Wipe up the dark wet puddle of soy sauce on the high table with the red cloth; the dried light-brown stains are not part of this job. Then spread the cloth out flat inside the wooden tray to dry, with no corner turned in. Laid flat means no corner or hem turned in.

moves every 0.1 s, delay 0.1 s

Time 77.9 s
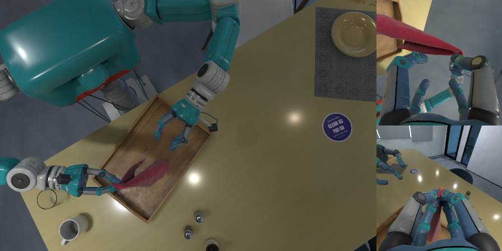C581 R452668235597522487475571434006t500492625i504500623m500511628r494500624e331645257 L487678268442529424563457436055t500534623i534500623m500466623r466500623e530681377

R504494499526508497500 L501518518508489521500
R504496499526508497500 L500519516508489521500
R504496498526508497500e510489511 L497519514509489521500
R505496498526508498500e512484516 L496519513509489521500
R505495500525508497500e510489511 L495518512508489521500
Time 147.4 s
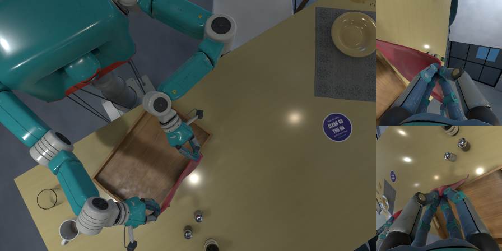C581 R475699212561579491431558545000t500494624i509500624m500506627r496500623e395691260 L507699256553553434579441515000t500504623i508500628m500490626r495500627e524677347

hold
hold
hold
hold
hold
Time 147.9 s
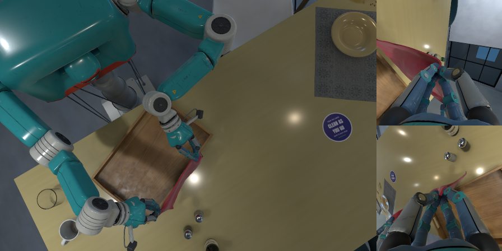C581 R475699212561579491431558545000t500494624i509500624m500506627r496500623e395691260 L507699256553553434579441515000t500504623i508500628m500490626r495500627e524677347

hold
hold
hold
hold
hold
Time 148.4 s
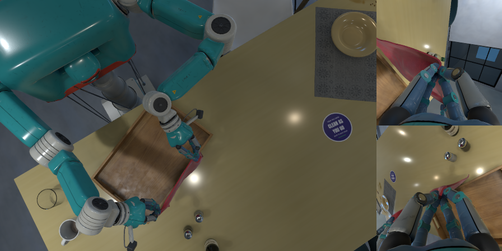C581 R475699212561579491431558545000t500494624i509500624m500506627r496500623e395691260 L507699256553553434579441515000t500504623i508500628m500490626r495500627e524677347

hold
hold
hold
hold
hold
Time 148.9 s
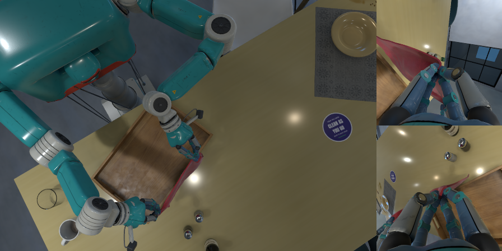C581 R475699212561579491431558545000t500494624i509500624m500506627r496500623e395691260 L507699256553553434579441515000t500504623i508500628m500490626r495500627e524677347

hold
hold
hold
hold
R502503498498499500500 L503505499
